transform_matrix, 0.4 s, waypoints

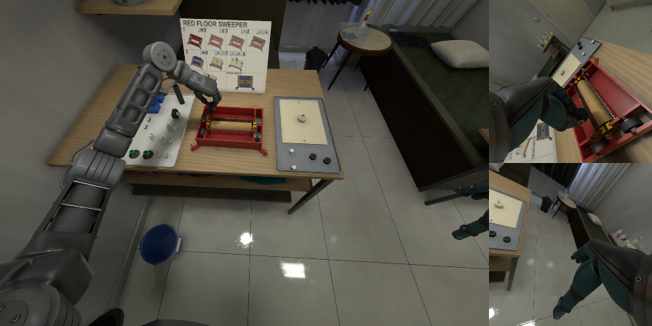R 450 -410 1077, -1 0 -100, 96 -29 -1, 96, tips 15 -12 123, 21 106 124, 4 106 125, -13 107 122. L 672 313 988, 28 7 -96, -25 97 0, 10, tips 15 -34 125, 23 -59 125, 6 -58 126, -10 -43 56. Base. Head 19 61. Camera 222 21 1444, 45 15 -88, 32 -95 0
right matrix: 0.294 0.956 -0.009 0.450 0.956 -0.294 -0.004 -0.410 -0.006 -0.007 -1.000 1.077; gripper: 0.096; thumb: 0.015 -0.012 0.123; index: 0.021 0.106 0.124; middle: 0.004 0.106 0.125; ring: -0.013 0.107 0.122
left matrix: -0.926 -0.251 0.283 0.672 -0.239 0.968 0.074 0.313 -0.293 0.001 -0.956 0.988; gripper: 0.010; thumb: 0.015 -0.034 0.125; index: 0.023 -0.059 0.125; middle: 0.006 -0.058 0.126; ring: -0.010 -0.043 0.056
base: 0.000 0.000 0.000
head: 0.324 1.071

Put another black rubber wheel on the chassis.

right matrix: 0.294 0.956 -0.008 0.450 0.956 -0.294 -0.003 -0.410 -0.005 -0.007 -1.000 1.077
left matrix: -0.928 -0.234 0.290 0.733 -0.225 0.972 0.065 0.170 -0.297 -0.005 -0.955 0.979; gripper: 0.000; thumb: 0.016 -0.043 0.122; index: 0.023 -0.054 0.124; middle: 0.006 -0.053 0.124
